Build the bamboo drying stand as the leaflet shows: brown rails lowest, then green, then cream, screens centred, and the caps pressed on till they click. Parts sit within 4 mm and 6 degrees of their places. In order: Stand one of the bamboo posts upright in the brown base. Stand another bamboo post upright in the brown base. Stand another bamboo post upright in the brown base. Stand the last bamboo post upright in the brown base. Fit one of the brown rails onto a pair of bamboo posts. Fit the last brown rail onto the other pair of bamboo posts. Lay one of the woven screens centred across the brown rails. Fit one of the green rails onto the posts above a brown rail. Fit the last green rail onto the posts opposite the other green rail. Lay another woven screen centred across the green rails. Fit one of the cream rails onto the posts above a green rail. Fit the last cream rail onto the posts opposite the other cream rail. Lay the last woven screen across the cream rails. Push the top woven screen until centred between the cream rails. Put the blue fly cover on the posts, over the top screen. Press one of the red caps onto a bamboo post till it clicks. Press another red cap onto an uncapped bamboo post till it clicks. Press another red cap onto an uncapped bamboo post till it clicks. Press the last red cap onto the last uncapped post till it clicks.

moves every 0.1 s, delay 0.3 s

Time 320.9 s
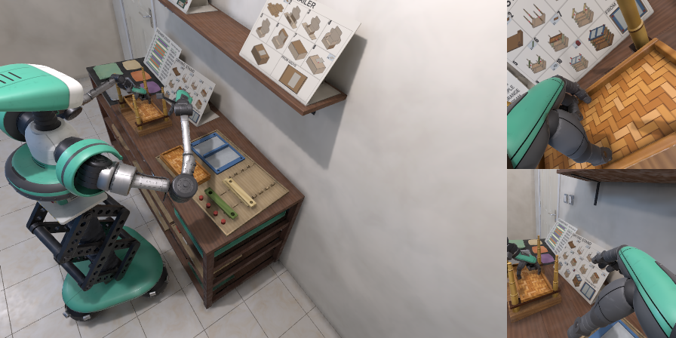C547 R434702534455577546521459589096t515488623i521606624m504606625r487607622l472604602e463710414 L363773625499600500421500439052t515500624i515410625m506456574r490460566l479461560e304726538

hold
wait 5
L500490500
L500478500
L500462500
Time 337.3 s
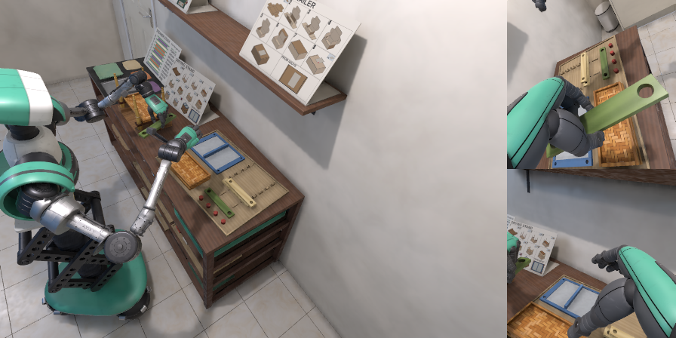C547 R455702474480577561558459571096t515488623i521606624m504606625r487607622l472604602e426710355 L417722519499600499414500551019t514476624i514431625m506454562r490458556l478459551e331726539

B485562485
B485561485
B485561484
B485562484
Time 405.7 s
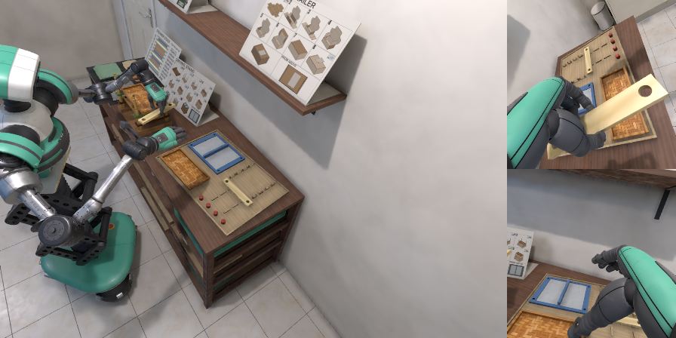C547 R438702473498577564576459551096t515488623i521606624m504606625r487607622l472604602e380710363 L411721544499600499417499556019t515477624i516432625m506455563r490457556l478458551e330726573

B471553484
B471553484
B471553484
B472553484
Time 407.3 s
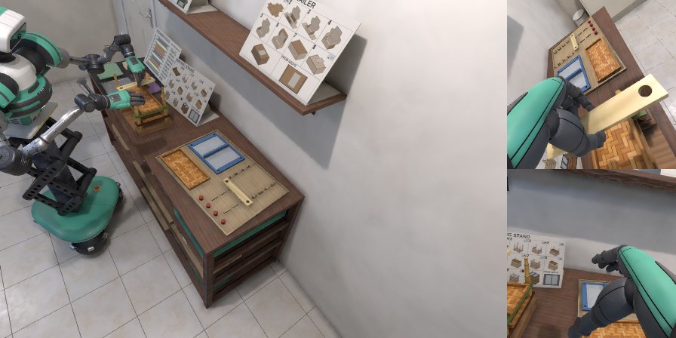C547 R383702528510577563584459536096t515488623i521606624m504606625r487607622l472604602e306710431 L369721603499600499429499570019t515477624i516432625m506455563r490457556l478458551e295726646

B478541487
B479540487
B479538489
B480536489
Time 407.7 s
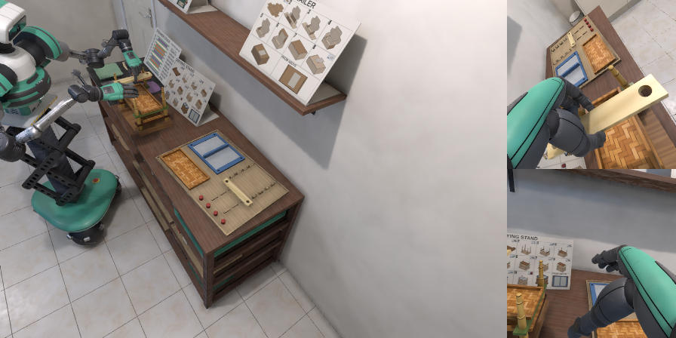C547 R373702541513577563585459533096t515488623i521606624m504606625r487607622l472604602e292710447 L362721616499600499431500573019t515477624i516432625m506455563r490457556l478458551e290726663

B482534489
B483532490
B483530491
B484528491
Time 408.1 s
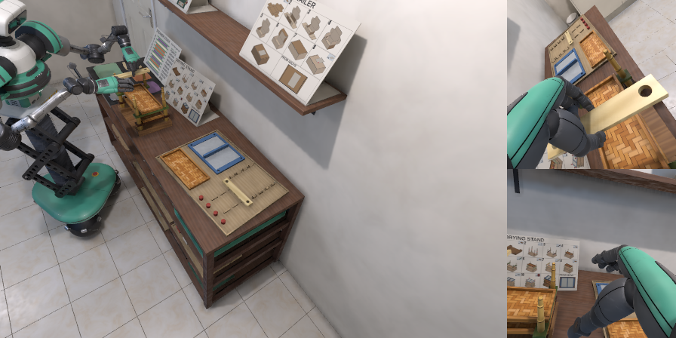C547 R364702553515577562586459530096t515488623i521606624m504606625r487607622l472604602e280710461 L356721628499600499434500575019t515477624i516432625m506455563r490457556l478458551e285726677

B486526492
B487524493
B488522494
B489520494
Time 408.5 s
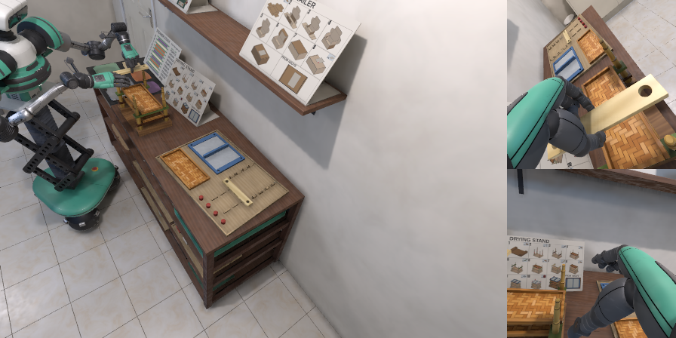C547 R359702560516577562587459528096t515488623i521606624m504606625r487607622l472604602e271710473 L352721636499600499436499577019t515477624i516432625m506455563r490457556l478458551e282726689

B491517495
B492515495
B493512496
B494510497
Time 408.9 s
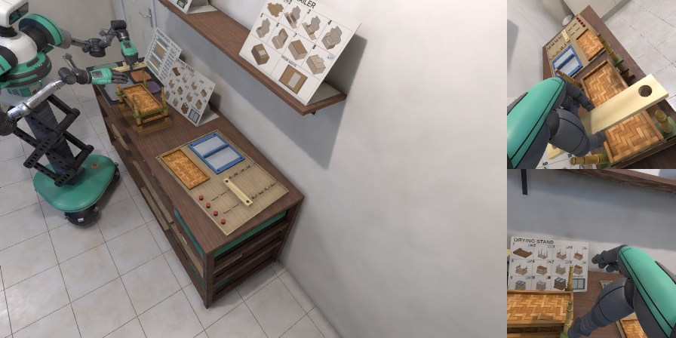C547 R354702568517577562587459526096t515488623i521606624m504606625r487607622l472604602e265710482 L349721644499600499437500578019t515477624i516432625m506455563r490457556l478458551e280726698

B496507498
B497505498
hold
hold
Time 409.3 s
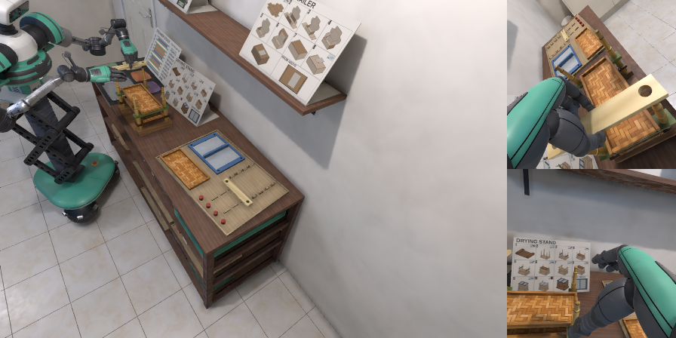C547 R351702572518577561588459525096t515488623i521606624m504606625r487607622l472604602e261710487 L347721648499600499438500578019t515477624i516432625m506455563r490457556l478458551e279726702

hold
hold
hold
L499500501
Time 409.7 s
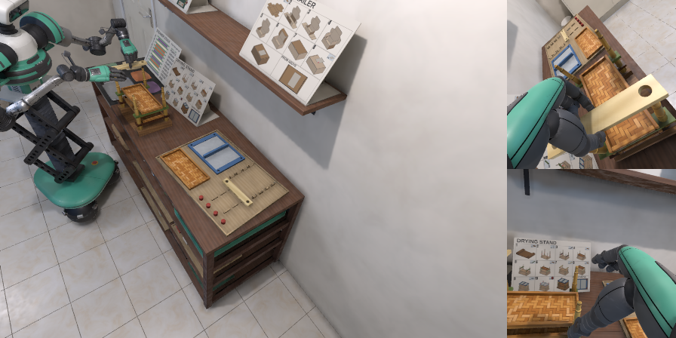C547 R351702573518577561588459525096t515488623i521606624m504606625r487607622l472604602e260710489 L346721649499600499438500579019t515477624i516432625m506455563r490457556l478458551e279726704

L497504501500499500500
L495508502500497501500
L495511502500497501500t502486497i501511498
L497511501
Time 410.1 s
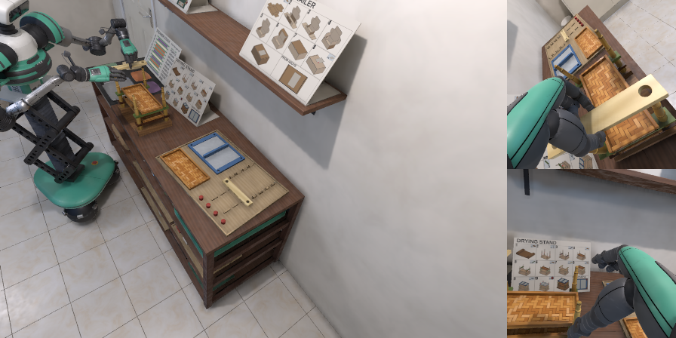C547 R351702573518577561588459525096t515488623i521606624m504606625r487607622l472604602e260710489 L346722649499600499438500579019t515477624i516432625m506455563r490457556l478458551e279726704

L498508500
hold
Lt500488498i501513497
hold
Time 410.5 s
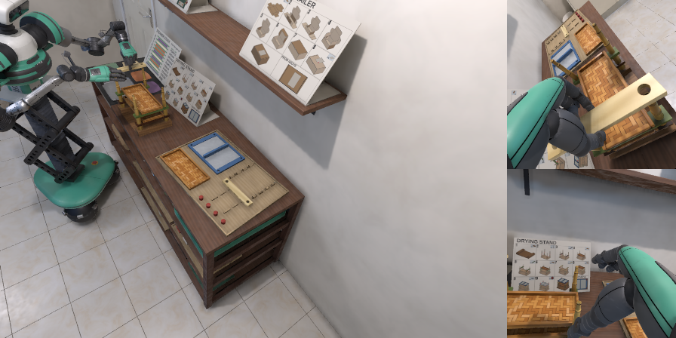C547 R351702573518577561588459525096t515488623i521606624m504606625r487607622l472604602e260710489 L345726649498600499436499577019t516477624i515431626m506455563r490457556l478458551e275727705

hold
L500499500499500500500
L500500501499501500500
L500501501499502500500
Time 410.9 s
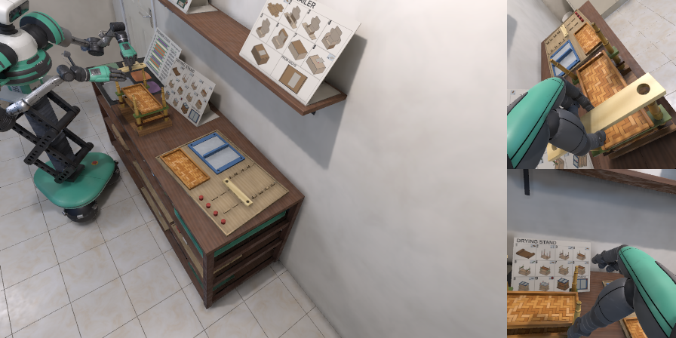C547 R351702573518577561588459525096t515488623i521606624m504606625r487607622l472604602e260710489 L345726649498600499436499577019t516477624i514431626m506455563r490457556l478458551e275728705

L500502500
L500505500500501499500
L499506500
L499504500
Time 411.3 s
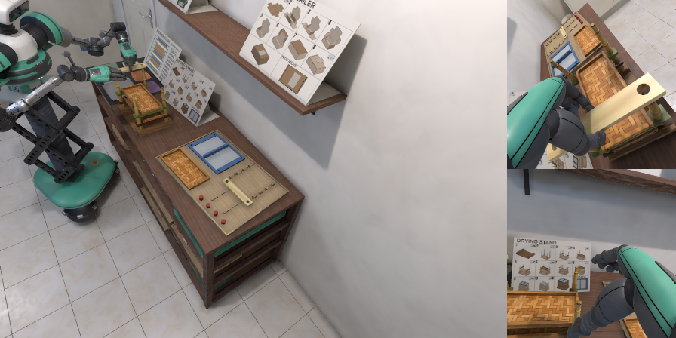C547 R351702573518577561588459525096t515488623i521606624m504606625r487607622l472604602e260710489 L345727650498600498437500578019t516477624i514431626m506455563r490457556l478458551e274728705

L500501500
hold
hold
L500507500
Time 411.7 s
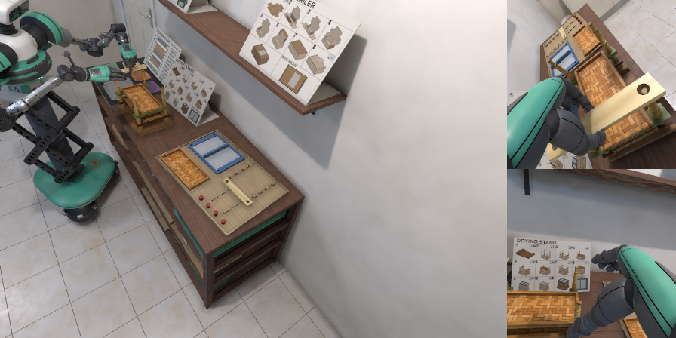C547 R351702573518577561588459525096t515488623i521606624m504606625r487607622l472604602e260710489 L345729650499600498437500578019t516477624i514431626m506455563r490457556l478458551e273729705

L499516500499500501500t499488497
L499524500499501501500
L500527499
L500528499
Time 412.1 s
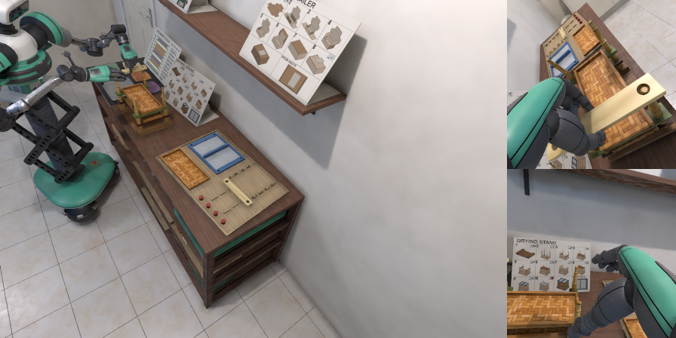C547 R351702573518577561588459525096t515488623i521606624m504606625r487607622l472604602e260710489 L345731650498600498438500578019t516477624i514431626m506455563r490457556l478458551e273729706

L500526500
L500521500500500500500
L500515500
L499508500
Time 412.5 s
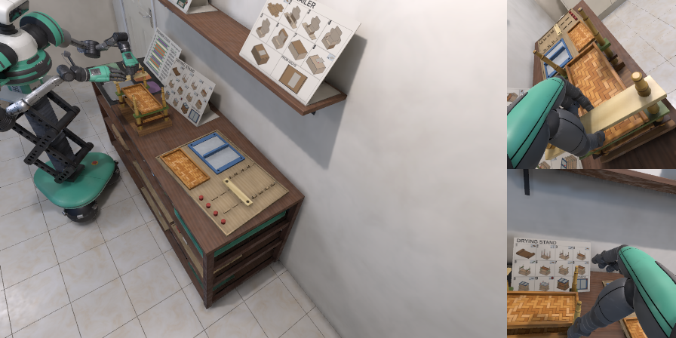C547 R351702573518577561588459525096t515488623i521606624m504606625r487607622l472604602e260710489 L345742649498600498438500579019t514477624i514431626m506455563r490457556l478458551e268733706

L500503500
L500500500
hold
Lt500491498i502510498
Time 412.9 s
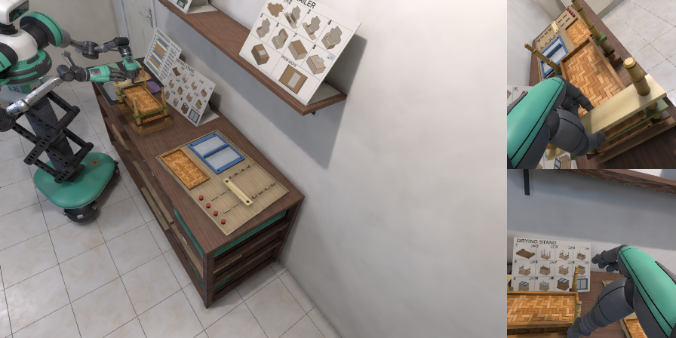C547 R351702573518577561588459525096t515488623i521606624m504606625r487607622l472604602e260710489 L345748649497600498438500579019t514477624i514431626m506455563r490457556l478458551e265735706

Lt500497499i501503499
Lt500501500i500499500
Lt500501500i500499500
Lt500502500i500498500
Lt500502500i500498500
Lt500504500i500495500m500500502r500501501l500501501
Lt500503500i500496500m500501506r500501502l500500503
Lr500502506l500501503
Lm500500506r500501504l501502506
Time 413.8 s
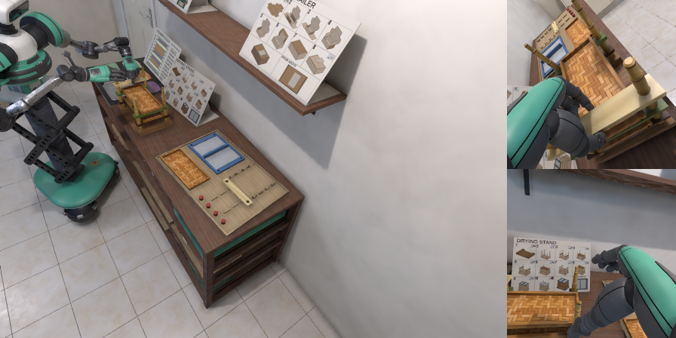C547 R351702573518577561588459525096t515488623i521606624m504606625r487607622l472604602e260710489 L345748649498600498438500579023t515479624i515428626m506455563r490457556l478458551e265735706

L500498500m500500506r500502506
L500492500i500501500r500501505l500500503
L500483500l500500502
L500469500
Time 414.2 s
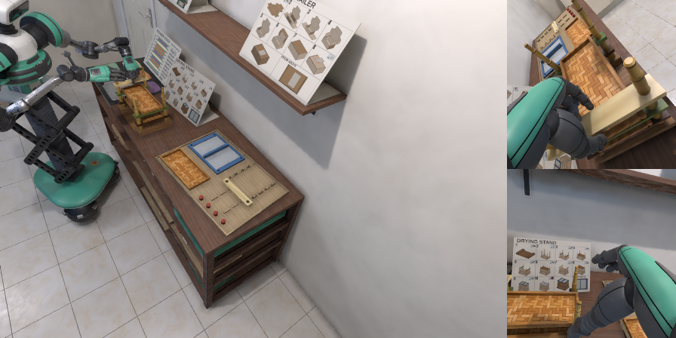C547 R351702573518577561588459525096t515488623i521606624m504606625r487607622l472604602e260710489 L345748649498600498438500579027t514482624i515424626m506456569r490459561l478460555e265735706

L499459500m500500501
L499453500r500500501l501500501
L499455500
L500463500
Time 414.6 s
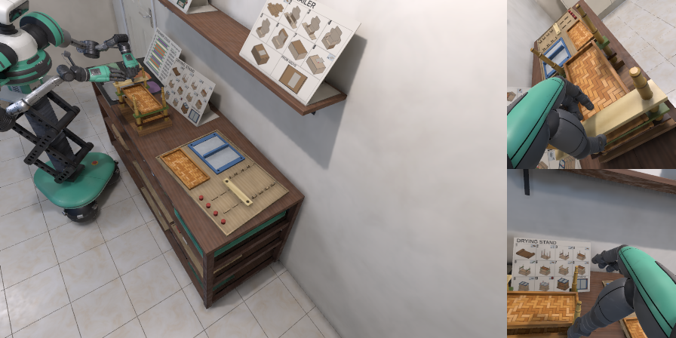C547 R351702573518577561588459525096t515488623i521606624m504606625r487607622l472604602e260710489 L345743650498600498438500579027t514482624i515425626m506456574r490460565l478460558e268733706

L500475500
L500487501
hold
hold
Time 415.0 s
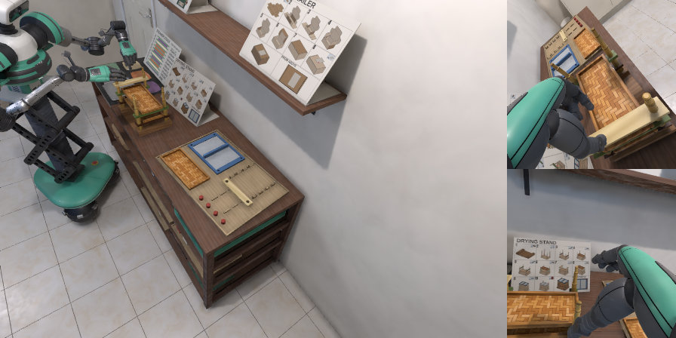C547 R351702573518577561588459525096t515488623i521606624m504606625r487607622l472604602e260710489 L344725649498600497438501579027t514482624i515425626m506457574r490460566l479461559e276726705

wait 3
L500500499
hold
hold
L500500500
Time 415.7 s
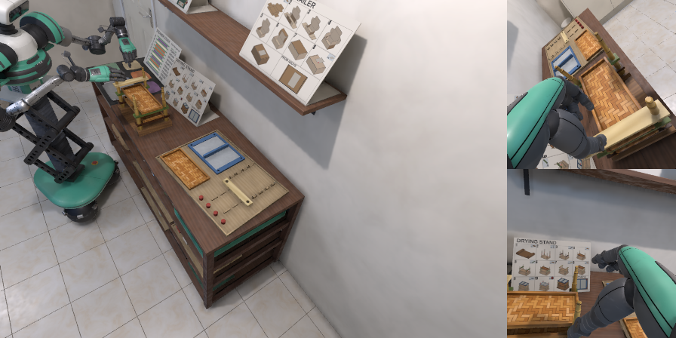C547 R351702573518577561588459525096t515488623i521606624m504606625r487607622l472604602e260710489 L344720650498600497438501579027t514482624i515425626m506457574r490460566l479461560e277725705

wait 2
B501498500
B503495501
B505490503
B507486504
B510482505
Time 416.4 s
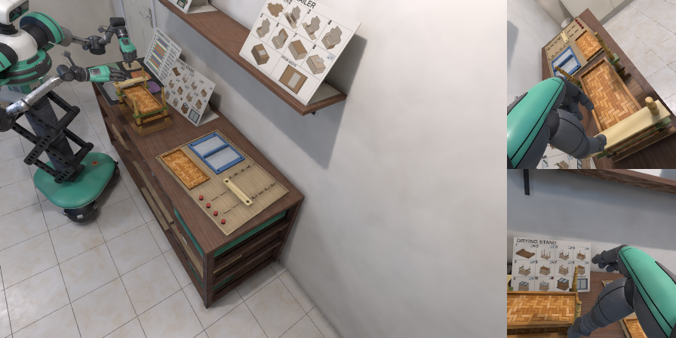C547 R351702573518577561588459525096t515488623i521606624m504606625r487607622l472604602e260710488 L345720649498600497438501579027t514482624i515425626m506457574r490460566l479461560e278725705

B512479506
B514474508
B516470509
B519467510
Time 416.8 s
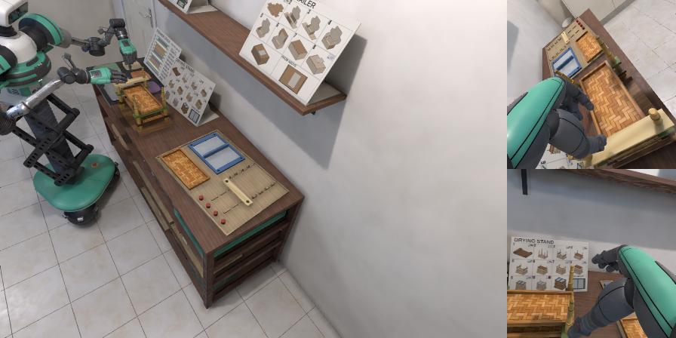C547 R354702567517577562587459526096t515488623i521606624m504606625r487607622l472604602e264710483 L347720644498600497437501578027t514482624i515425626m506457574r490460566l479461560e279725700

B521464510
B523460511
B524456512
B526453514
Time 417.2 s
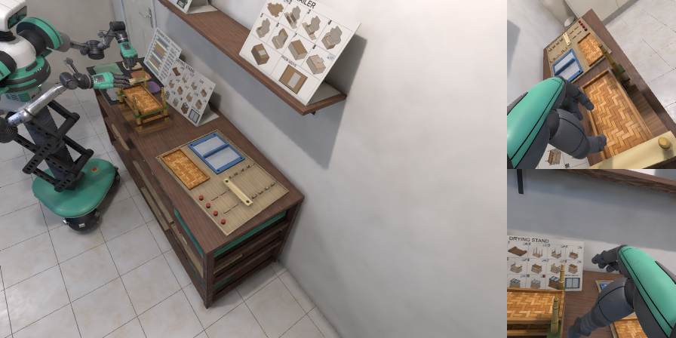C547 R359702559516577562587459528096t515488623i521606624m504606625r487607622l472604602e271710472 L350720636498600497435501576027t514482624i515425626m506457574r490460566l479461560e281725689

B528450514
B530447515
B531445516
B532442517
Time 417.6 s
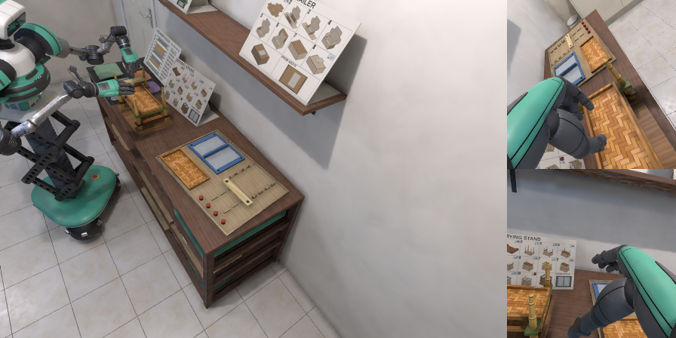C547 R369702543514577563586459532096t515488623i521606624m504606625r487607622l472604602e284710455 L358720619498600497432501574027t514482624i515425626m506457574r490460566l479461560e286725672

B533440517
B535438517
B536437518
B537435519
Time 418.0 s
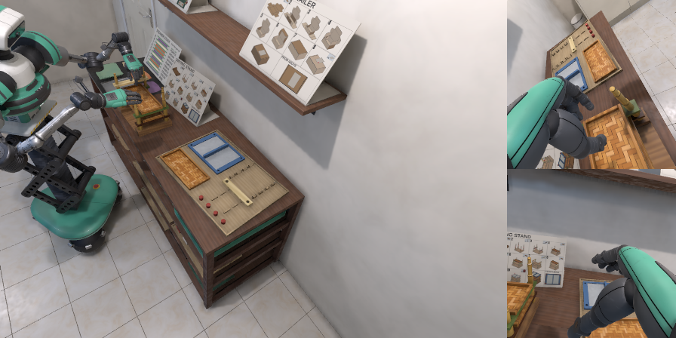C547 R382702526511577563584459535096t515488623i521606624m504606625r487607622l472604602e300710434 L367720601498600497429501571027t514482624i515425626m506457574r490460566l479461560e293725651

B538433519
B539432519
B539432520
B539431520
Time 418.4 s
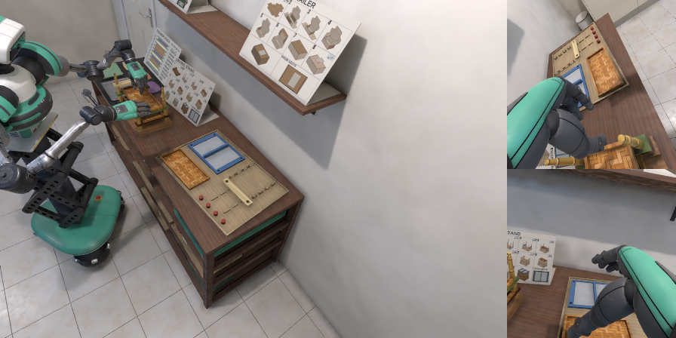C547 R398702506507577564582459540096t515488623i521606624m504606625r487607622l472604602e320710411 L378720581498600497426501567027t514482624i515425626m506457574r490460566l479461560e302725627

B539430520
B539430520
B539431520
B539431519
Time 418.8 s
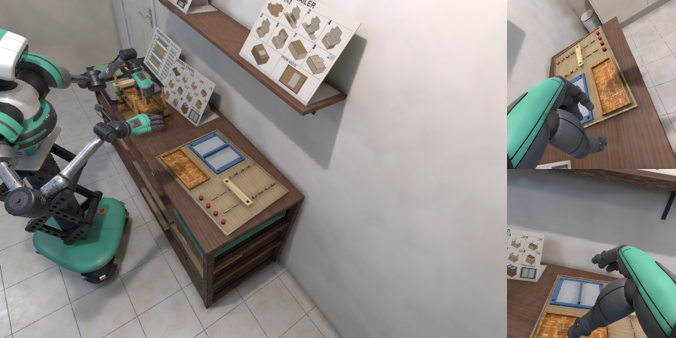C547 R413702489504577564580459544096t515488623i521606624m504606625r487607622l472604602e344710387 L390720562498600497422501563027t514482624i515425626m506457574r490460566l479461560e313725602

B539432519
B539433519
B538434519
B537435519
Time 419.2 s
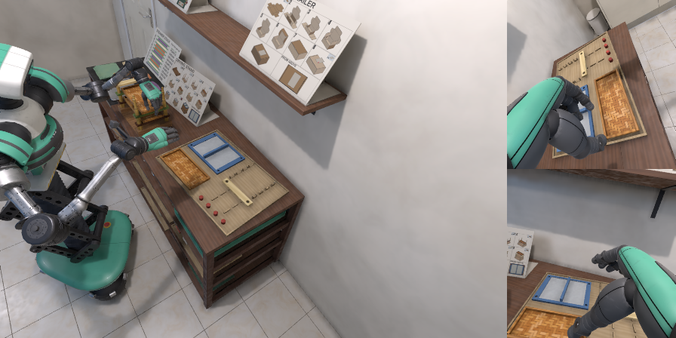C547 R435702467500577564577459549096t515488623i521606624m504606625r487607622l472604602e368710364 L407720539498600497419501558027t514482624i515425626m506457574r490460566l479461560e325725577

B535436519
B535438518
B534440517
B533443516
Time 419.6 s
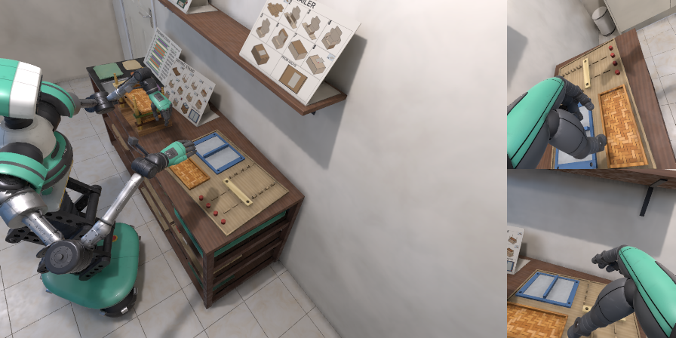C547 R454702450497577564574459553096t515488623i521606624m504606625r487607622l472604602e394710343 L423720521499600497415500553027t514482624i515425626m506457574r490460566l479461560e339725553

B530445516
B529447515
B528450514
B526453513
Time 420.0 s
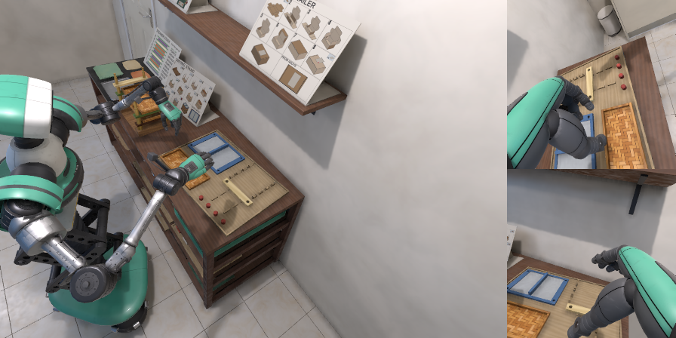C547 R470702437494577564572459556096t515488623i521606624m504606625r487607622l472604602e417710326 L435720506499600497413500550027t514482624i515425626m506457574r490460566l479461560e352725533

B524457512
B522460511
B521463511
B519467510
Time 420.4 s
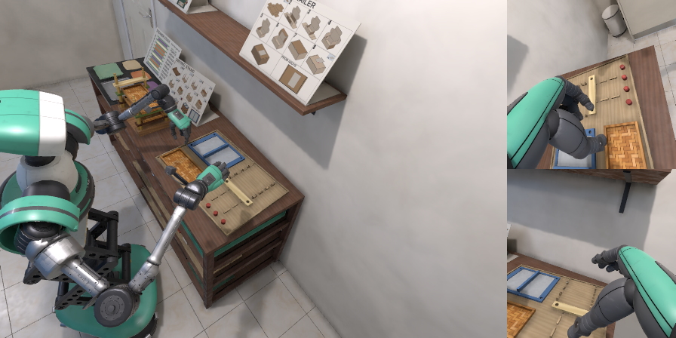C547 R487702424491577563570459559096t515488623i521606624m504606625r487607622l472604602e438710312 L450720492499600497411500546027t514482624i515425626m506457574r490460566l479461560e364725516

B516471508
B514474507
B512478506
B510482505
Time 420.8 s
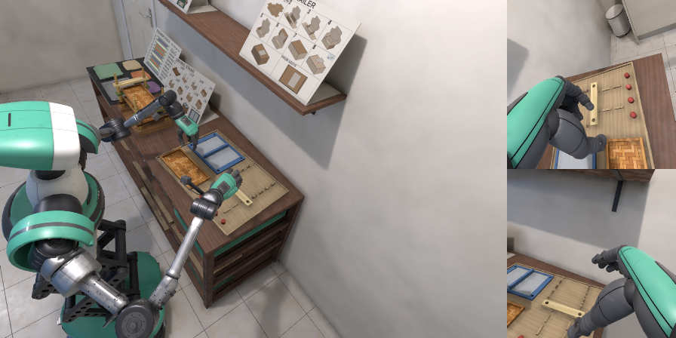C547 R498702418489577563568459561096t515488623i521606624m504606625r487607622l472604602e453710302 L458720484499600497410500543027t514482624i515425626m506457574r490460566l479461560e373725504

B507487504
B505491503
B503495501
hold
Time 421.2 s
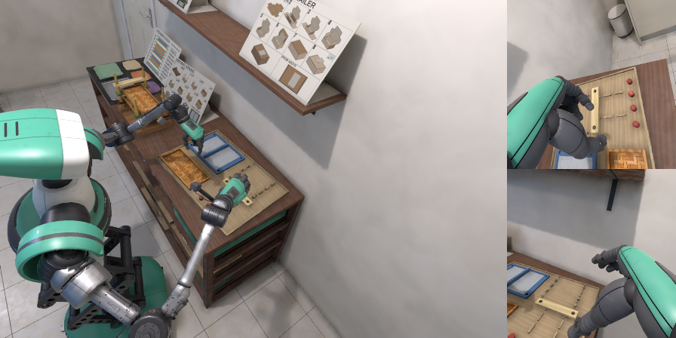C547 R505702413488577563567459562096t515488623i521606624m504606625r487607622l472604602e462710297 L465720478499600497409500542027t514482624i515425626m506457574r490460566l479461560e379725497

hold
hold
L505500501500497500500t501499500i501503499
L512500501500493500500t501494500i501507499m500500499r500500499l500500499
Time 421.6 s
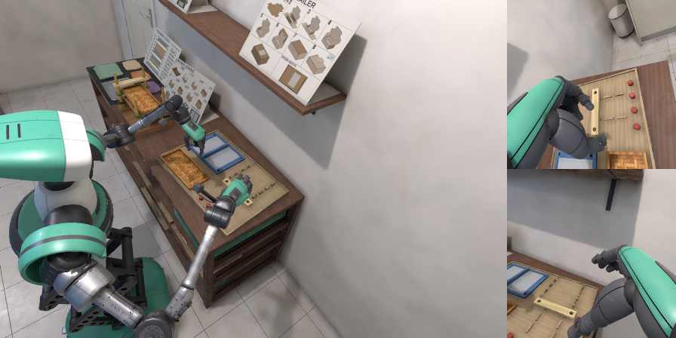C547 R507702412488577563566459563096t515488623i521606624m504606625r487607622l472604602e465710295 L466720477499600497409500541027t514482624i515425626m506457574r490460566l479461560e381725495

L522499502500488500500t500499500i500502500m499500500r499500500l500501500
L528499503501485500500t500495499i500505499m500500499r500500499l500500499
L532499504501482500500t500501500i500497500m500500501r500500501l500500501
L533500504501481499500i500497500
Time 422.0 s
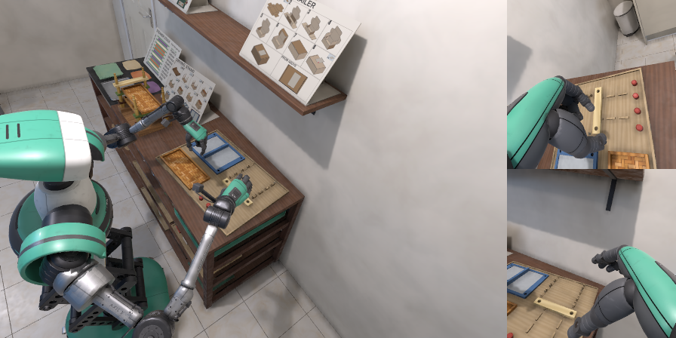C547 R507702412488577563566459563096t515488623i521606624m504606625r487607622l472604602e465710295 L469720477499600496406500535022t515479624i516429625m506457574r490460566l479461559e382725495

L533502504501481499500
L533505504501482499500
L534510504501482499500r500500499
L534516504501481499500
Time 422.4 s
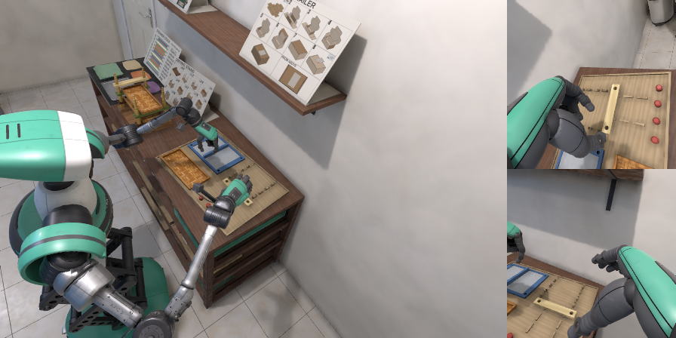C547 R507702412488577563566459563096t515488623i521606624m504606625r487607622l472604602e465710295 L482720479499600497401500511023t515479624i515427625m506457574r490460567l479461560e391723493

L534524504500481499500
L533529504500481499500
L532537504501482500500
L531541503501483500500
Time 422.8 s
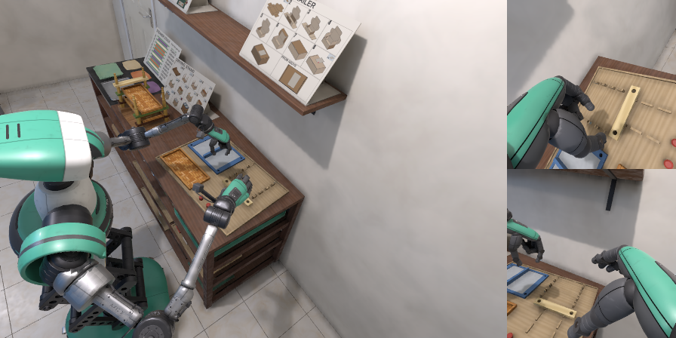C547 R507702412488577563566459563096t515488623i521606624m504606625r487607622l472604602e465710295 L494724481500600498401499489024t515480624i515426625m506457575r490460566l479461560e400722489

L528545503501484499500
L525547503501486499500
L523549503501487499500
L523549503501487499500
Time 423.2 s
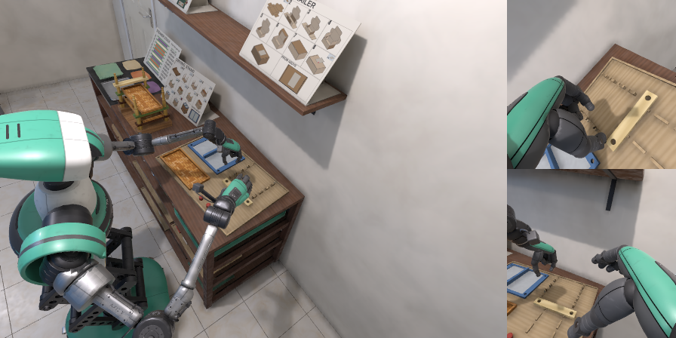C547 R507702412488577563566459563096t515488623i521606624m504606625r487607622l472604602e465710295 L509740483500600498408499462024t515480624i515426625m506457575r490460566l479461560e407725483

L523549503501487499500
L522546502501488500500
L517537502501490500500
L512525501501493499500
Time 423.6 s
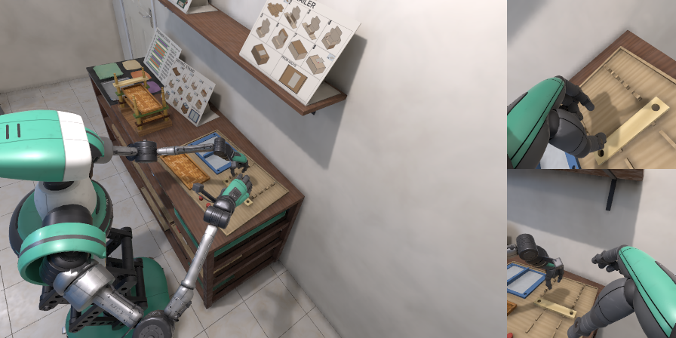C547 R507702412488577563566459563096t515488623i521606624m504606625r487607622l472604602e465710295 L518760484500600499416500445024t515480624i515426625m506457575r490460566l479461560e412728475

L505513501
hold
hold
L500500500
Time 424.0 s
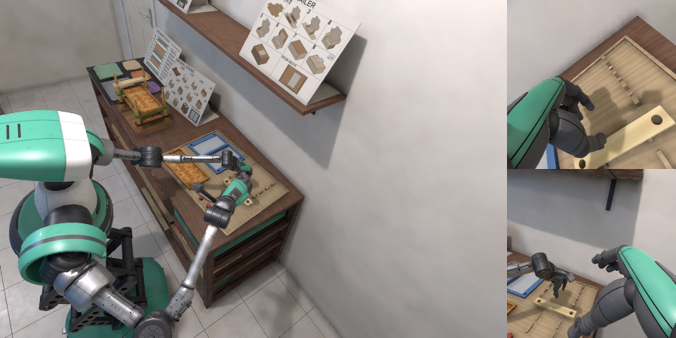C547 R507702412488577563566459563096t515488623i521606624m504606625r487607622l472604602e465710295 L525773485500600500423500436024t515480624i515426625m506457575r490460566l479461560e419727467

hold
L500501500500499500500
L496505498
L490511496499498500500
